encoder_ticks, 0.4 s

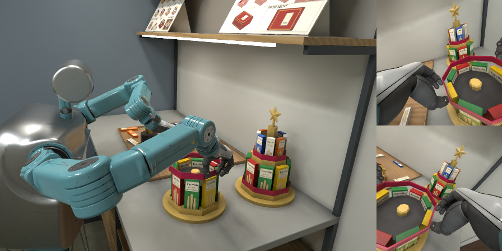R joints 141 61 -111 98 109 -56 25, 589 -252 165, -5 29 -96, 96 28 4, 31, tips 13 25 124, 20 70 126, 4 71 125. L joints 132 2 -91 102 73 -95 137, 513 -79 155, 22 -32 -92, -86 -51 -2, 31, tips 15 -24 124, 21 -71 125, 4 -71 125. Torso joints 160. Base. Camera 326 -961 568, 23 92 -32, 97 -23 3
3653,2738,785,3166,3286,1416,2327,31,13,25,124,20,70,126,4,71,125,3548,2071,1016,3206,2877,967,3604,31,15,-24,124,21,-71,125,4,-71,125,160,0,0,2048

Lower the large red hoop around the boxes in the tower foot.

3634,2746,785,3166,3291,1429,2320,32,15,24,124,21,71,126,4,71,125,3538,2059,1006,3197,2868,970,3601,32,15,-23,124,21,-71,125,4,-70,125,160,0,0,2048
